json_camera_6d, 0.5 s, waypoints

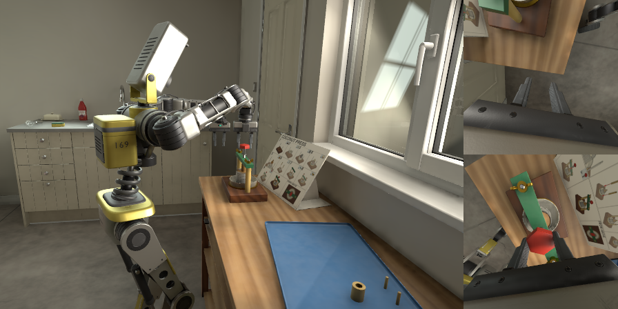R 62 -41 1443, -3 97 24, 100 1 5, 46. L -70 -59 1652, -2 97 24, -99 1 -13, 36. Base. Camera 546, 3 -97 -24
{"right": {"position": [0.062, -0.041, 1.443], "rotation": [-0.040, -0.241, 0.970, 0.999, 0.015, 0.045], "gripper": 0.046}, "left": {"position": [-0.070, -0.059, 1.652], "rotation": [0.125, 0.242, -0.962, -0.992, 0.006, -0.127], "gripper": 0.036}, "base": [0.000, 0.000, 0.000]}

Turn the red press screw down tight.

{"right": {"position": [0.062, -0.041, 1.443], "rotation": [-0.035, -0.241, 0.970, 0.999, 0.016, 0.040], "gripper": 0.064}, "left": {"position": [-0.070, -0.059, 1.652], "rotation": [0.125, 0.242, -0.962, -0.992, 0.006, -0.127], "gripper": 0.036}, "base": [0.000, 0.000, 0.000]}
